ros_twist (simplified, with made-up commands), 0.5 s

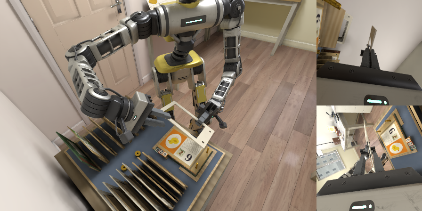R 484 -260 243, 3 80 -60, 9 -60 -79, 24. L 466 -117 151, 60 -69 40, -2 49 87, 2. Base. Camera 804 -340 642, -69 14 -71, 28 96 -7

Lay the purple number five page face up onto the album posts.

right_twist: {linear: {x: -0.122, y: -0.153, z: 0.003}, angular: {x: -0.47, y: -0.45, z: 0.19}}
right_gripper: {position: 0.024}
left_twist: {linear: {x: 0.021, y: -0.005, z: -0.099}, angular: {x: 0.66, y: -0.02, z: -0.09}}
left_gripper: {position: 0.000}
cmd_vel: {linear: {x: 0.000, y: 0.000}, angular: {z: 0.000}}
